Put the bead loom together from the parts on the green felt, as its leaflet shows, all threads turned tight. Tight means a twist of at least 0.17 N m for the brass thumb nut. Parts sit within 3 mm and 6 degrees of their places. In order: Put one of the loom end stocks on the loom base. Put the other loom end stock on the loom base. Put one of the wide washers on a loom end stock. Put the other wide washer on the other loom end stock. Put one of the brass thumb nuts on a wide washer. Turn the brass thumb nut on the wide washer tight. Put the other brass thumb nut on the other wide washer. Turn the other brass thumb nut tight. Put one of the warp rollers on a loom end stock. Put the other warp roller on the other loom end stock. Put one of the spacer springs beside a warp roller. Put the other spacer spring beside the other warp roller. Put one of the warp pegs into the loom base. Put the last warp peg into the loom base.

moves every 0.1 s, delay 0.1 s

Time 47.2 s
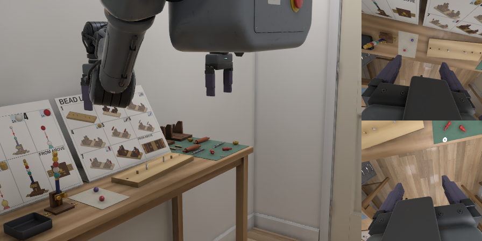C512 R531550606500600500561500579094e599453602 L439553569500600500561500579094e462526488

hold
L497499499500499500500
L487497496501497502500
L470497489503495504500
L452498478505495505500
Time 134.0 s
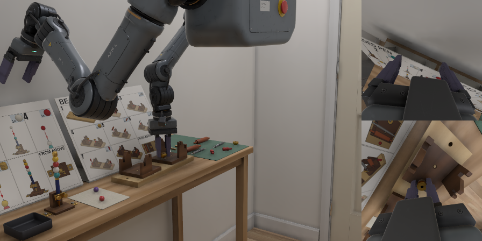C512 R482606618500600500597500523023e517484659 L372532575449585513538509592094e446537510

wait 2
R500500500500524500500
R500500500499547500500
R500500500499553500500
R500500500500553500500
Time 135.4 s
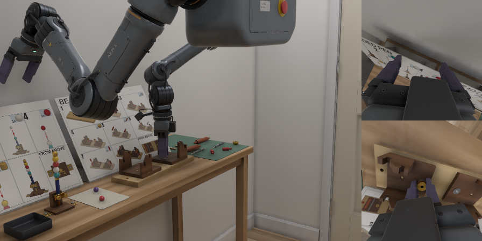C512 R482606618500600500480500402022e530502661 L372532575449585513538509592094e446537510

R499500500500554500500
R499500500500554500500
R499500500500554500500
R499500500500554500500
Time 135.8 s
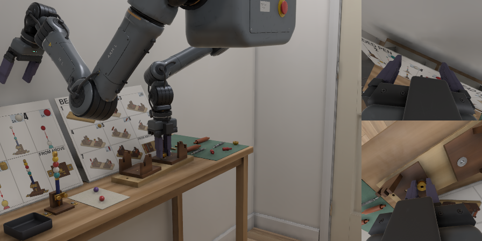C512 R482606618500600500409500458022e535509660 L372532574449585513538509592094e446538510

R499500500500554500500
R500500500500555500500e506509497
R500500500500554500500e501501499
R500500500500554500500e500501499
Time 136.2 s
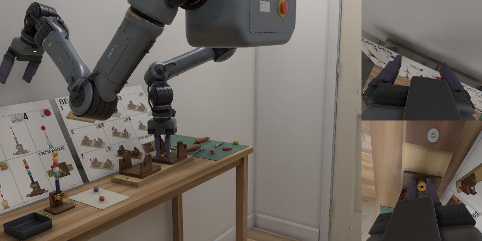C512 R482606618500600500404500529022e537512659 L372532575449585513538509592094e446537510

R500500500500554500500e499499500
R500500500500554500500
R500500500500554500500e501501500
R500500500500555500500e500499501
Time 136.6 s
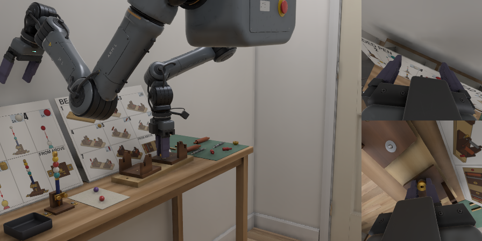C512 R482606618500600500456500590022e538513659 L372532575449585513538509592094e446537510

R500500500500555500500e499498501
R500500500500554500500e501500501
R500500500500554500500
R500500500500550500510
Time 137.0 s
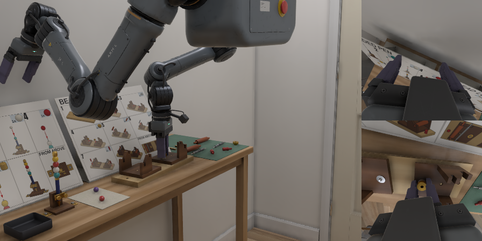C512 R482606618500600500537500593022e537513659 L372532575449585513538509592094e446537510

R500500499499531500509
R500500499499511500500
hold
hold
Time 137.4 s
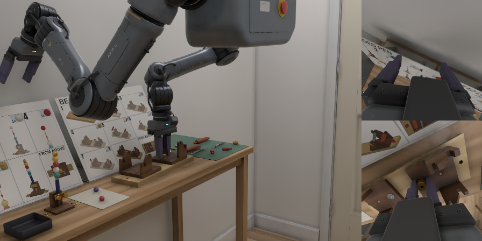C512 R482606618500600500576500565029e539516658 L372532575449585513538509592094e446537510

hold
R500500501500496500500
R500500500500477500500e495492503
R500500500500456500500
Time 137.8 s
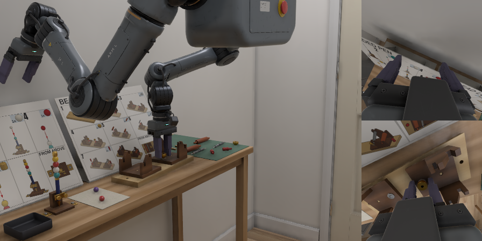C512 R482606618500600499574500567031e539516658 L372532575449585513538509592094e446537510

R500499500500447501500
R500500500500446501500
R500500500501446500500e490486504
R500500500500446500500
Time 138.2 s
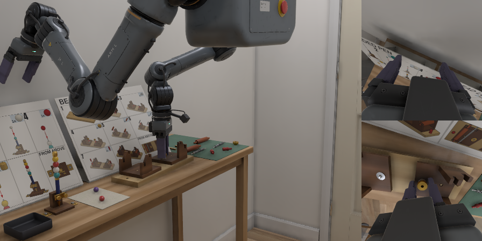C512 R482606618500600500510501599031e537511660 L372532575449585513538509592094e446537510

R499500500500446500500
R501500500500446500500
R500499499500445500500e490485502
R500500499500445500500
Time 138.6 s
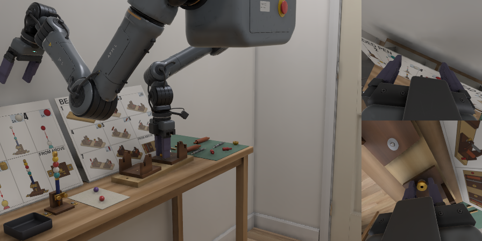C512 R482606618500600500434500575031e533505661 L372532574449585513538509592094e446537510

R500500500500446500500
R501500500500446500500
R500500500500446500500e488484500
R500500500500446500500
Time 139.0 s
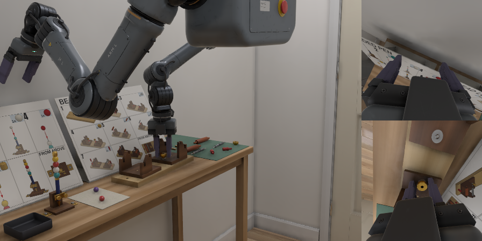C512 R482606618500600500400500491031e527498661 L372532575449585513538509592094e446537510

R500499500500446500500
R501500500500445500500
R501500500500445500500e488482498
R500500501500446500500
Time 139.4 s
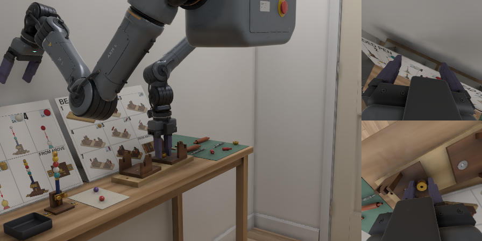C512 R482606618500600500432500426031e523493661 L372532575449585513538509592094e446537510

R500499501500446500500e493489498
R500500500499446500500e499497500
R500500500499446500500e501500501
R500500500500446500500e501500501
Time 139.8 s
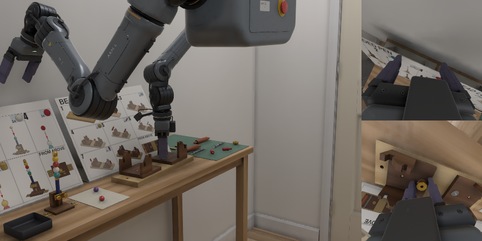C512 R482606618500600500509500400031e520488660 L372532575449585513538509592094e446537510

R500500500500446500500e499498500
R500500500500445500500e500499500
R500500501500445500500e502501501
R500500501500450500500e500500500
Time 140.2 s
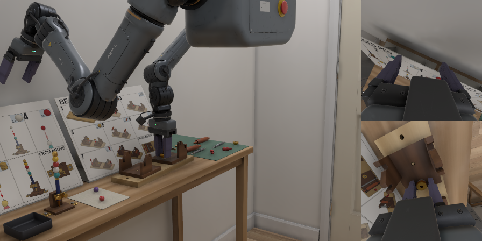C512 R482606618500600500580500439031e520488660 L372532574449585513538509592094e446537510

R500500500500469500500
hold
hold
R500500500500500500469
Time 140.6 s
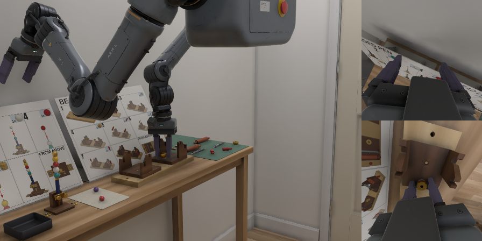C512 R482606618500600500599500483031e519487660 L372532574449585513538509592094e446537510

hold
hold
hold
hold
hold
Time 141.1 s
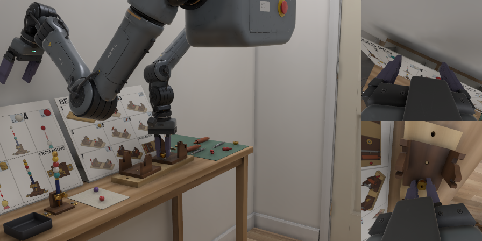C512 R482606618500600500599500483023e519487660 L372532575449585513538509592094e446537510

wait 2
R500500500500523500500
R500500500500546500500
R500500500500554500500
R500500500500554500500
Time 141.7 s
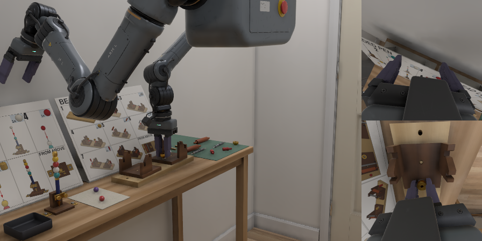C512 R482606618500600500587500451023e522490660 L372532574449585513538509592094e446537510

R500500500500554500500
R500500499500554500500
R500500499500554500500
R500500499500554500500
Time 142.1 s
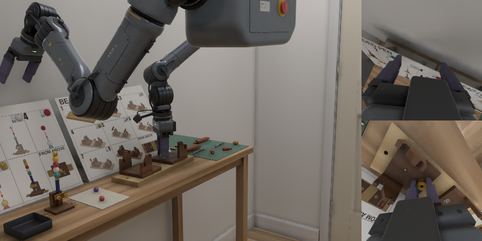C512 R482606618500600500523500403023e527498661 L372532575449585513538509592094e446537510

R500500499500554500500
R499500499500555500500e509511500
R499500499500555500500
R499500499500554500500
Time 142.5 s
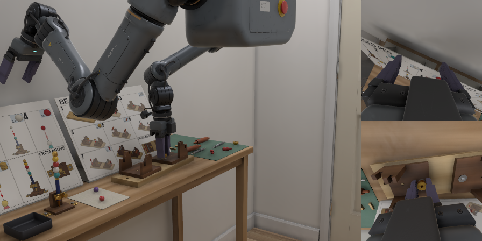C512 R482606618500600500435500424023e532505661 L372532575449585513538509592094e446537510

R499500499500554500500
R499500499500554500500
R499500499500554500500
R499500500500554500500e506510497
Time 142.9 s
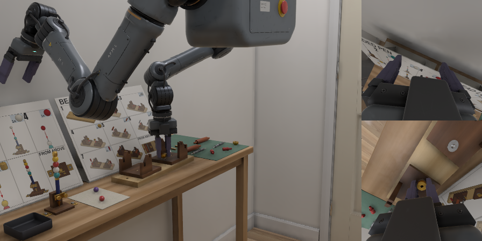C512 R482606618500600500401500486023e536510660 L372532575449585513538509592094e446537510

R499500500500554500500
R499500500500554500500e501502499
R499500500500554500500e499498500
R499500500500555500500e498498500
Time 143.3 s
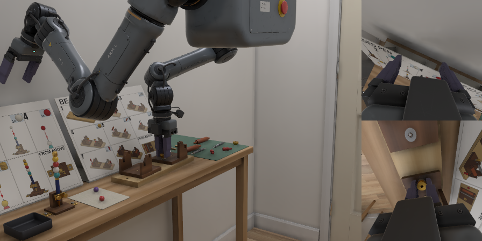C512 R482606618500600500423500564023e538513659 L372532574449585513538509592094e446538510

R499500500500555500500e500500500
R499500500500554500500e499499500
R499500500500554500500
R499500500500554500500
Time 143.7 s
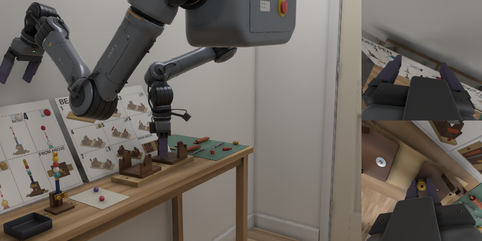C512 R482606618500600500505500600023e538513659 L372532575449585513538509592094e446537510

R500500500500554500500e507510497
R500500500500551500510
R500500500500532500508
hold
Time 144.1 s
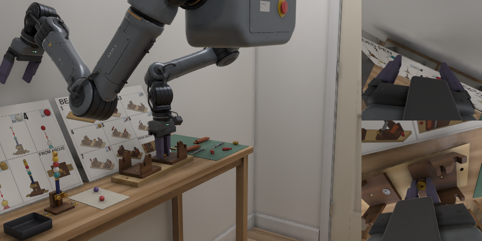C512 R482606618500600500569500572023e540517657 L372532574449585513538509592094e446538510

hold
R500500500500500500500
hold
R500500500500496500500
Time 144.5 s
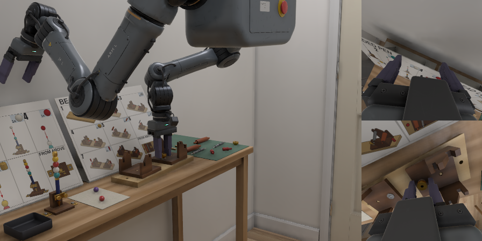C512 R482606618500600500575500566031e540517657 L372532575449585513538509592094e446537510

R500500500500477500500
R500500500500456500500e491484507
R499500500500447500500e486477509
R499500500500446500500
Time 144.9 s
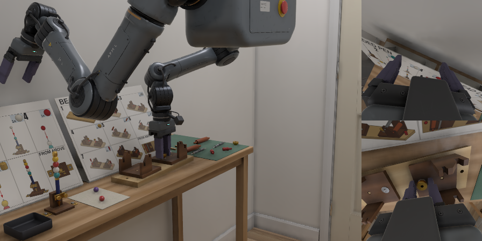C512 R482606618500600500549500587031e538514658 L372532574449585513538509592094e446537510

R501500500500446500500
R501500499500446500500e492486504
R500500500500446500500
R499500500500446500500
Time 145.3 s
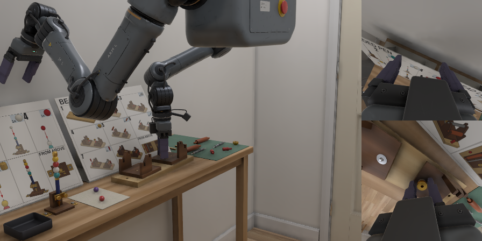C512 R482606618500600500469500595031e534507660 L372532574449585513538509592094e446537510

R500500500500446500500
R501499500500445500500
R501500500500445500500
R500500499500446500500
